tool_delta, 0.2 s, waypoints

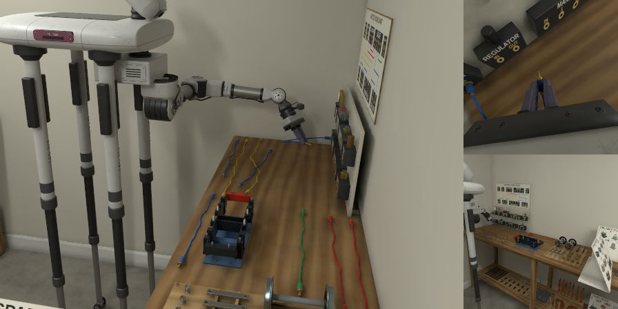R 337 633 1771, 51 77 -38, -60 0 -80, 12. Base. Camera 717, 1 37 93, 100 -4 0

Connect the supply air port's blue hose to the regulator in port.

R504473507517500481488 B500500500
